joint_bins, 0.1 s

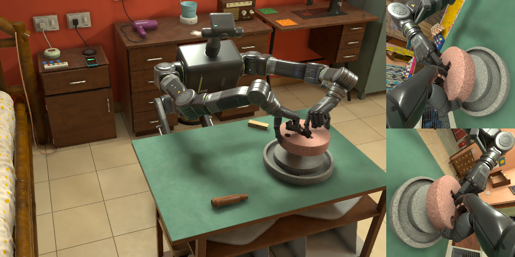R joints 112 2 -56 51 -97 74 129, 707 74 140, 38 5 -92, 1 100 6, 40, tips 16 11 125, 16 87 125, 7 45 62, -10 43 56, -22 41 51. L joints 117 35 -71 56 113 -80 -75, 712 198 139, 38 -7 -92, 4 100 -6, 40, tips 19 -10 125, 19 -86 125, 6 -45 63, -10 -43 56, -22 -42 51. Torso joints 90. Base. Camera 1778 -717 1015, -78 30 -55, 35 94 2

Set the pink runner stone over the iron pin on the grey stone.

126 128 127 129 127 127 128 67 128 128 128 128 128 128 128 128 128 128 128 128 128 128 128 125 129 130 129 126 128 128 66 128 128 128 128 128 128 128 128 128 128 128 128 128 128 128 129 128 128 128
